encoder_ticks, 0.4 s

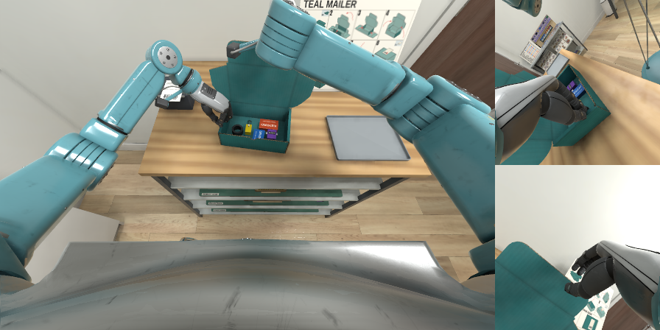R joints 79 19 -69 105 3 -97 72, 612 -72 292, 57 -10 -82, 81 -13 58, 29, tips 15 25 124, 21 68 126, 4 68 126. L joints 57 21 -42 79 77 -86 -62, 520 88 91, 9 -2 -100, 16 99 0, 0, tips 14 -40 125, 22 -49 125, 4 -51 125. Torso joints 310. Base. Head 0 62. Camera 132 0 526, 47 0 -88, 0 -100 0
2946,2260,1267,3248,2085,949,2866,29,15,25,124,21,68,126,4,68,126,2701,2284,1575,2947,2919,1067,1338,0,14,-40,125,22,-49,125,4,-51,125,310,0,0,2048,2047,2753

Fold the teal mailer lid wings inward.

2921,2263,1254,3240,2061,968,2881,11,15,33,124,21,58,126,4,58,126,2689,2281,1571,2935,2913,1081,1322,0,15,-44,124,22,-51,125,4,-50,125,310,0,0,2048,2047,2753
